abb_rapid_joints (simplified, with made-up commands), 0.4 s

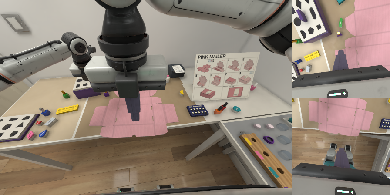R joints 111 10 -79 106 114 -98 100, 304 18 1077, 0 0 -100, 0 -100 0, 0. L joints 87 38 -82 82 78 -93 42, 573 246 939, 14 7 -99, 0 -100 -7, 0. Torso joints 349. Base. Head -3 47. Camera 150 -4 1318, 68 -4 -73, -5 -100 0
T_ROB_R: MoveAbsJ [110.8,10.2,-78.8,106.3,114.1,-97.8,99.9], v10, fine, tool0;
T_ROB_R: g_MoveTo 0.0;
T_ROB_L: MoveAbsJ [87.2,38.1,-81.8,81.6,78.3,-93.1,42.1], v10, fine, tool0;
T_ROB_L: g_MoveTo 0.0;
Set_torso [348.7];
Set_base [0.0,0.0,0.0];
Set_head [-3.1,46.9];

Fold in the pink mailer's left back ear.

T_ROB_R: MoveAbsJ [105.4,14.2,-81.3,107.4,106.2,-92.4,95.5], v150, fine, tool0;
Set_head [-3.0,47.0];
